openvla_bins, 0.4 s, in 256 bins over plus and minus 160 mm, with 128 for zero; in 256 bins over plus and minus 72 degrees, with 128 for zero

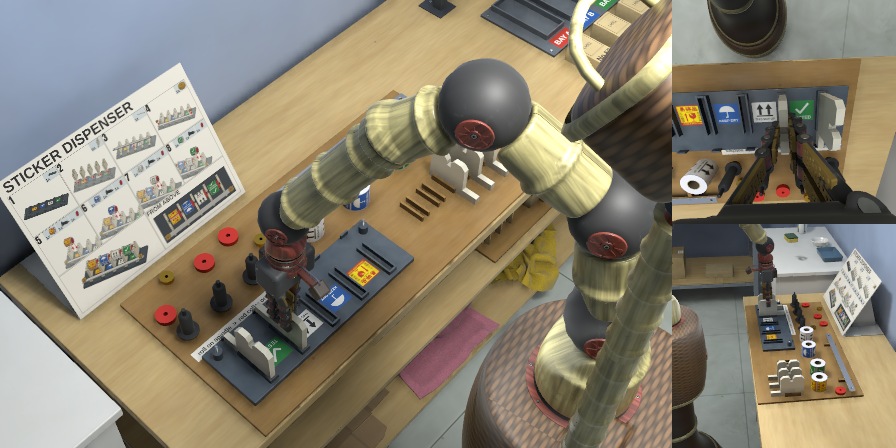R -87 156 1648, -4 60 80, -68 57 -46, 11. Base. Camera 1492, -1 -62 -79

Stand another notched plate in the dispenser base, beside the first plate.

126 129 133 125 130 126 1 128 128 128
